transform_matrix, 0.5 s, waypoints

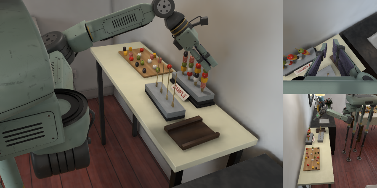R 767 161 245, 57 -42 -71, -59 -80 0, 17. Base. Camera 182 -425 598, 41 74 -53, 88 -47 4
matrix: 0.569 -0.595 0.568 0.767 -0.421 -0.804 -0.420 0.161 0.707 0.000 -0.707 0.245; gripper: 0.017
base: 0.000 0.000 0.000

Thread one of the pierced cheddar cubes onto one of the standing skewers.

matrix: 0.564 -0.593 0.575 0.767 -0.419 -0.805 -0.419 0.161 0.712 -0.005 -0.703 0.244
base: 0.020 0.031 0.042
